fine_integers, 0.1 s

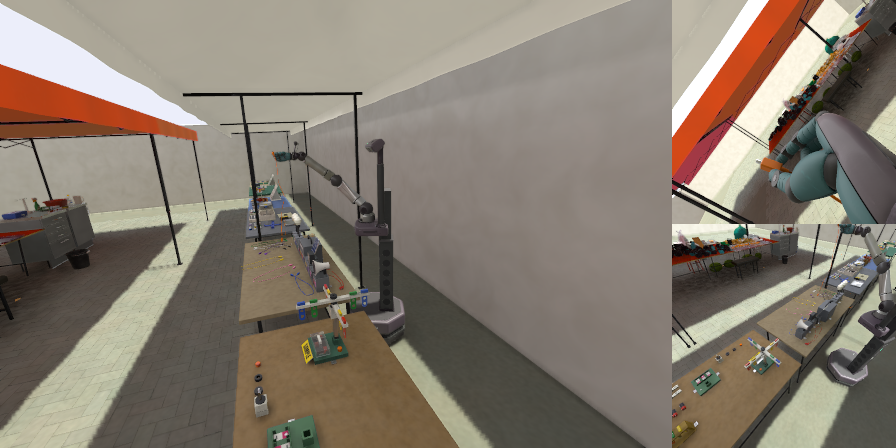R 743 166 843, 32 95 5, 95 -32 3, 1, tips 17 35 124, 16 57 126, 6 45 62, -10 43 55, -22 42 51. Base. Camera -38 2289 882, 15 -95 -27, -99 -14 -5
74290,16625,84268,-13916,-10318,-14887,85,1693,3542,12439,1581,5733,12576,610,4521,6187,-999,4346,5534,-2207,4193,5095,0,0,0

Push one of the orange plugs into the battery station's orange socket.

74414,16864,84203,-13927,-10334,-14883,0,1704,4831,12011,1805,4325,12052,606,4524,6181,-1008,4364,5491,-2135,4128,5066,2997,1112,985
